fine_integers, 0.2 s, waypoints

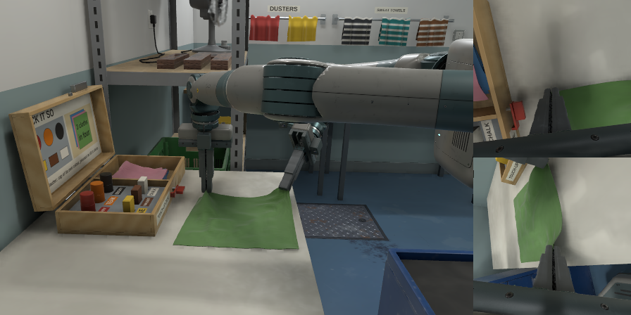R 491 -64 40, 36 70 -62, -29 -55 -78, 2. L 693 -63 31, 0 -7 -100, -100 -3 0, 2. Base. Camera 547 898 426, 7 -95 -31, -100 -8 1
49148,-6427,4007,-21871,5381,-2562,191,69301,-6302,3060,22126,-21529,776,242,0,0,0

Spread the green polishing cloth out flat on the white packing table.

49145,-7804,3113,-21788,5356,-2592,292,69233,-7835,2149,22443,-21626,413,314,-1,-1,-1
